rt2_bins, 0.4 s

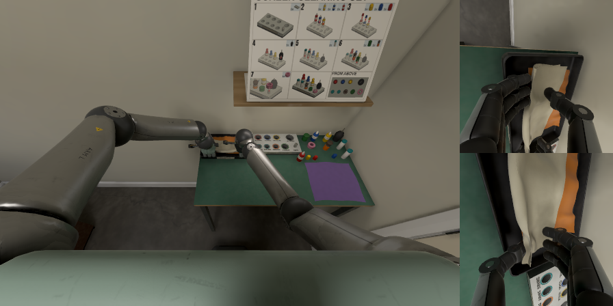R 690 -61 43, 44 0 -90, 90 0 44, 23, tips 0 -22 145, 23 19 146, 0 19 146, -23 19 146. L 686 110 45, 47 -1 -88, 88 0 47, 22, tips 0 22 145, 23 -18 146, 0 -18 146, -23 -18 146. Base. Head 0 54. Camera 130 1 784, 58 0 -81, 0 -100 0

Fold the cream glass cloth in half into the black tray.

0 127 128 129 128 128 128 203 128 128 128 128 128 128 128 128 128 128 128 128 127 128 129 128 128 128 195 128 128 128 128 126 128 128 125 129 128 125 129 128 128 128 128 128
